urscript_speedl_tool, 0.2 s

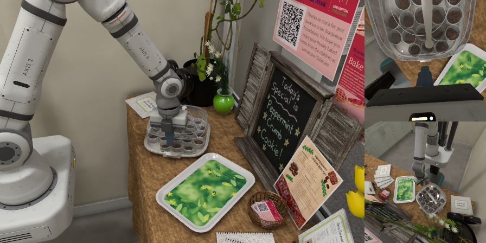R -40 616 751, 0 100 5, 98 0 -17, 0. Camera 702, 0 58 81, 100 0 0

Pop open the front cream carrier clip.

speedl(in_tool([-0.010, 0.002, 0.134, 0.00, 0.00, -0.02]), a=5)
rq_move(255)
